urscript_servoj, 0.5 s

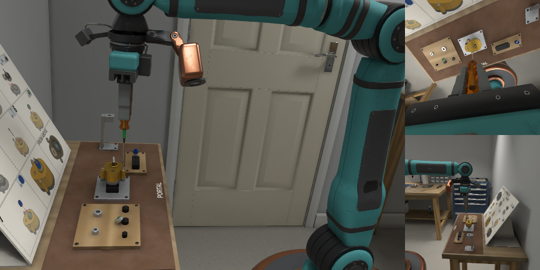R joints -2 -1 92 0 88 -167, 650 19 179, 0 0 -100, -19 -98 0, 19. Camera 691 760 433, -24 -90 -36, -97 22 11
servoj([-0.0319, -0.0135, 1.6085, -0.0006, 1.5440, -2.9226])
rq_move(211)

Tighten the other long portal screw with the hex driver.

servoj([-0.0309, -0.0154, 1.6192, -0.0006, 1.5341, -2.8232])
rq_move(254)
